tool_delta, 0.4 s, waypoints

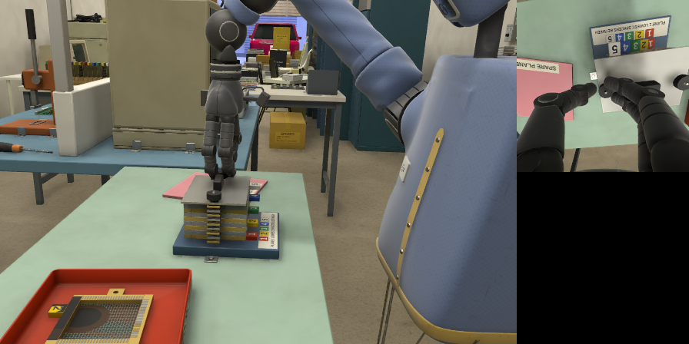R -59 259 888, 0 100 0, -22 0 -97, 18, tips 0 -22 175, 15 10 174, -15 26 178. Base. Camera 379, 1 29 96, 100 -3 0

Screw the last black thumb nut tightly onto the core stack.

R497503493500500500505t500500500i500509502m500499501 B500501501
